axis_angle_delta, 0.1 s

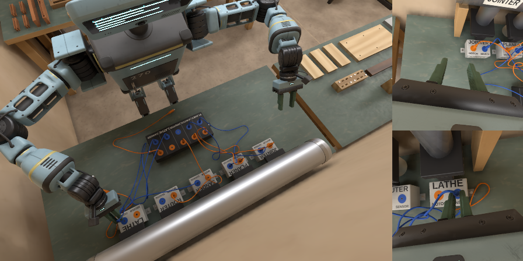R 617 -368 98, 56 6 -83, 12 -99 0, 11. L 525 463 200, 61 -11 -79, -18 -98 0, 44. Base. Camera 725 -94 935, -34 19 -92, 45 89 2

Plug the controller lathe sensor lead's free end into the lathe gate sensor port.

right position: 0.0 0.1 -0.2; rotation: 0.12 0.81 -0.57 0.2; gripper: 0.0
left position: 0.0 0.0 0.0
